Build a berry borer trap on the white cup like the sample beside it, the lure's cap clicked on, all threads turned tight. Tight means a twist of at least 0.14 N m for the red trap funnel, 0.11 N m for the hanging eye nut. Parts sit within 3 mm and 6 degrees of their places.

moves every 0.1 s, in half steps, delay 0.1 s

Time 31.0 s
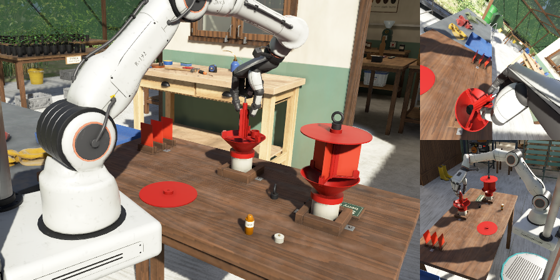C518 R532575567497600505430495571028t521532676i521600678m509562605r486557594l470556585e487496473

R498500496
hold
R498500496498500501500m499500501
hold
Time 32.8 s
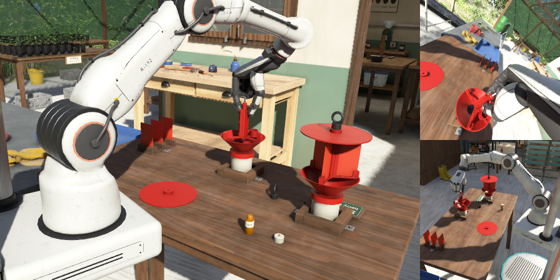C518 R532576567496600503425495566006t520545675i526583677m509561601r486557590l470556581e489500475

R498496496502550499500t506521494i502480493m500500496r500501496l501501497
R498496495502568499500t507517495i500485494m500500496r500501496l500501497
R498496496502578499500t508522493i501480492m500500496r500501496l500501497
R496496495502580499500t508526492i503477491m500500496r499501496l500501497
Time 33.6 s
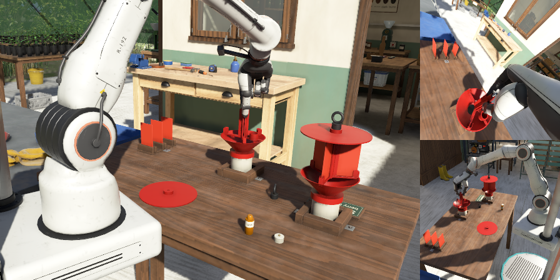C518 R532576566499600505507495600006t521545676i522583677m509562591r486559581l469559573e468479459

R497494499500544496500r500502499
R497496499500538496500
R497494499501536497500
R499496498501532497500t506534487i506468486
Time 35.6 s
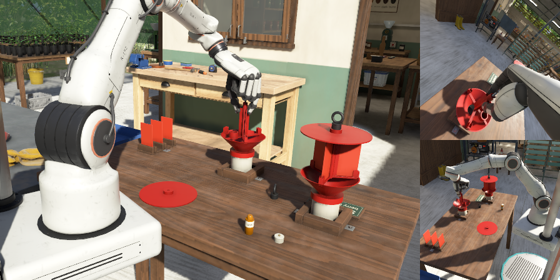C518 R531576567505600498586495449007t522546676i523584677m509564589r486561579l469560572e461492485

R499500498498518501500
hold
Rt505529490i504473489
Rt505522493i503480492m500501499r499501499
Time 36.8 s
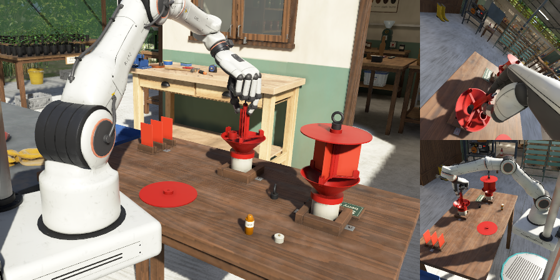C518 R531576567504600496581495441012t522542675i522587677m509564589r486561579l469560572e463496489

R499496494500438500500t499492501i499512501m499498511r500497510l500498506
R499496494500426500500i500505501m499500506r500499506l500499503
R499496494502420499500m500500508r500501505l500500502
R498496495502416499500i500498500m500500503r500500503l501500502
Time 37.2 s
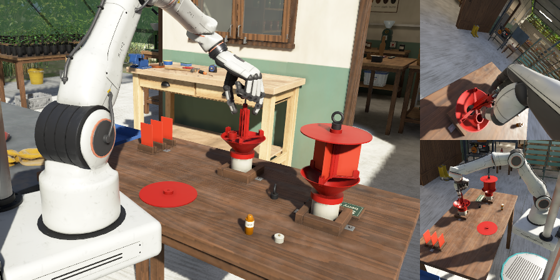C518 R531576567505600498598495482028t521533676i521602678m509562599r486558589l469556578e459485476

R499498494502418499500m500500503r500500503l501500502
R500498496503426501500m500500503l501500502
R500498496503434501500m500500504r500499502l500500502
R500496496503444501500l500500502
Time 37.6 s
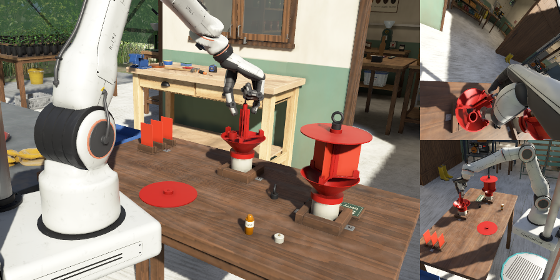C518 R531576567505600501591495541028t521532676i522601678m509562603r486559592l470556581e457477462

R502496495503454501500l500500502
R503498497503460501500m500501501l501500502
R503498497503466501500
R501498497503470501500l501499501
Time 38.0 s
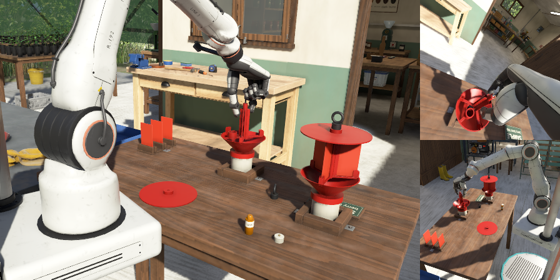C518 R531576567504600503570495571028t521532676i521601678m509562606r486557593l469556583e458475457

R500498496503470501500
R500498496501470502500m500500499
R501498497501470502500
R501498497501468502500
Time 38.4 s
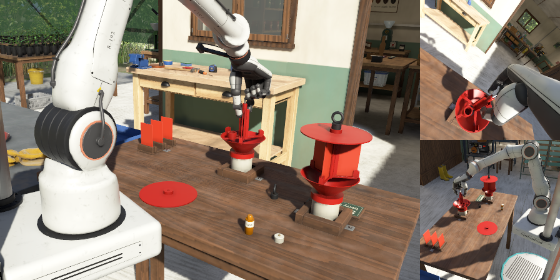C518 R531576567503600504549495587028t521532676i521601678m509562606r486557593l470555584e461475456

R500498496501466502500
R500498496501462502500
R499498498501456502500
R501498497501448502500
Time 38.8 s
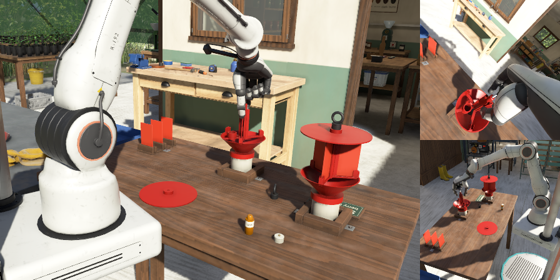C518 R531576567502600504527495596028t521532676i522601678m509562605r486557593l470555584e464477457

R501500497501440502500
R501498497501432502500
R499498498499426503500
R498500496499424503500
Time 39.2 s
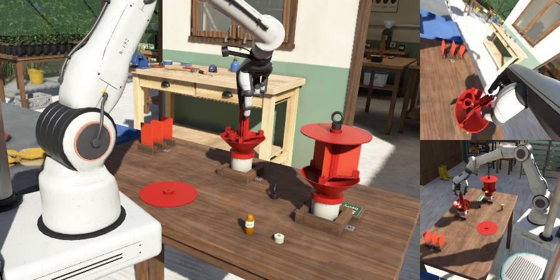C518 R532576567500600505475495597028t521532676i522601678m509562605r486557593l470555584e476485464

R500502496499424503500
R500500496497438503500
R498500496497454503500
R498500496497476503500
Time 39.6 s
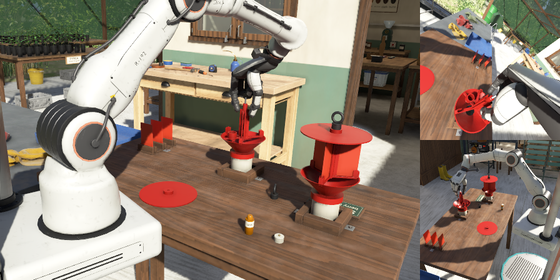C518 R531576567498600505433495574028t521532676i522601678m509562605r486557593l470555584e485495472

R498500496497490503500
hold
hold
hold
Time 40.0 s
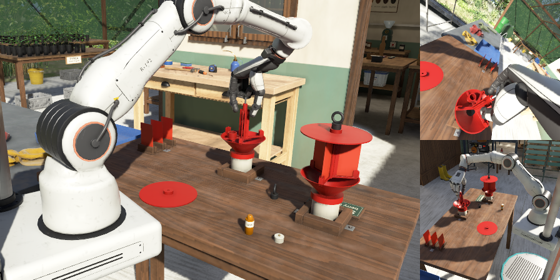C518 R531576567496600504425494566028t521532676i522601678m509562605r486557593l470555584e489500475

hold
Ri500499500
Rt500504500i500494500
hold
Rt500504500i500494500
Rt500504500i500494499
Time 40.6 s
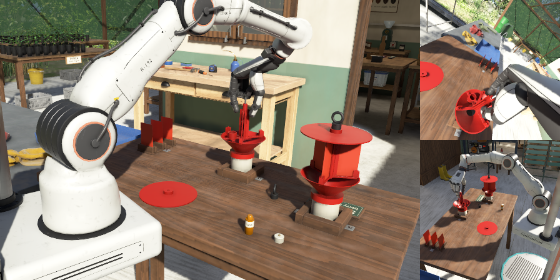C518 R531576567496600503425494566023t521535676i522596678m509562605r486557593l470555584e489500476

Ri500494499
Rt500504500i500495500
Rt500504500i500497500
Rt500504500i500496500
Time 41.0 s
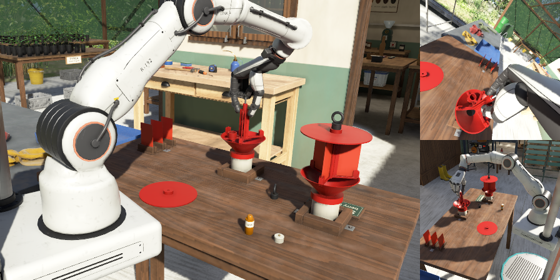C518 R531576567496600503425494566016t521539676i522590678m509562605r486557593l470555584e489500476

Rt500504500i500499500
Rt500504500
Rt500504500i500501500
Rt500504500
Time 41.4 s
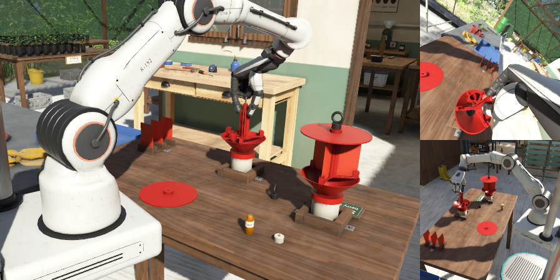C518 R531576567496600503425494566010t522544677i522588678m509562605r486557593l470555584e489500476

Rt500499500i500499500
Rt501513496i502485496m500500498r500500498l500501498
Rt502521493i504477492m500499495r500500496l501500496
Rt501517495i502483494r500500496l501501496
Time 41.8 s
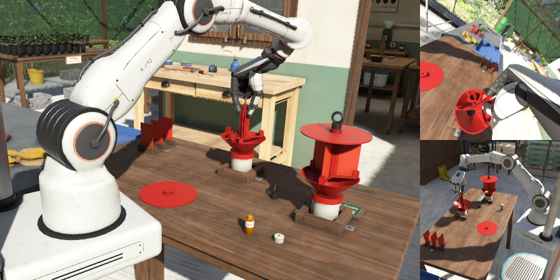C518 R531576567496600503425495566007t522546676i522587678m509562604r486557592l470556583e489500476

R498498496500516500500t501517495i502483495m500500495r500500496l501501496
R498498496500538500500i502484495m500500495r500500496l501501496
R500498496502558499500t502519494i503482494r500500496l500501497
R501498497502572499500t504523492i504478492m500500496r500501496l500500497
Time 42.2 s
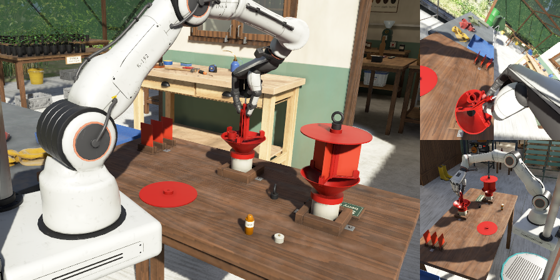C518 R531576567496600504444495583006t521547676i522586678m509562597r486557586l470557577e484492470

R501498497501580497500t504527491i504474490m500500496r499501496l500501497
R499498498503578497500t504530489i505470488m500500496r499501496l500501497
R498496496503572497500t505533487i506467486m500500496r499501497l500501497
R500496496501564497500t505537485i507464484m500501496r500502497l500501498
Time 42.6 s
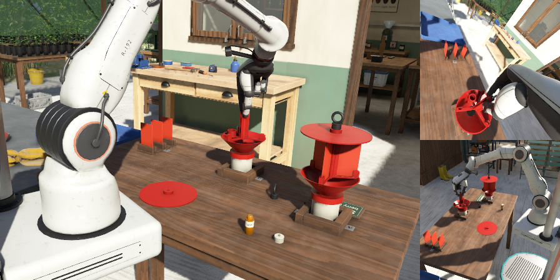C518 R531576567498600505492495600005t521547676i522586678m510562593r486558582l470558574e474482462

R499496498501558497500
R499496498500550496500m500502498r500502499l500501499
R499496498500542496500r499502499
R499496498501536497500
